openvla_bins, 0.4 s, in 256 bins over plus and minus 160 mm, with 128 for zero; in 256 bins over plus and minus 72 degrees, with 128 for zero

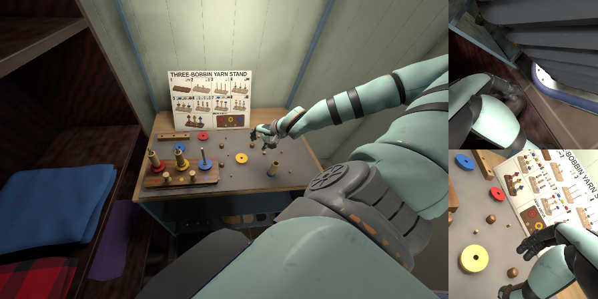R 138 -25 617, -3 62 78, -52 -68 52, 46, tips 12 10 105, 20 68 105, 5 68 105. L -245 769 613, 1 82 57, 14 56 -82, 81, tips 13 10 103, 18 -89 104, 3 -90 105. Base. Head -36 48. Camera 1435, 3 -63 -77

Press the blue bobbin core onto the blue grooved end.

185 152 125 128 125 125 144 128 128 128 128 128 128 128 128 128 128 128 128 128 128 128 255 128 128 128 128 128 128 128 128 128 128 128 128 128 128
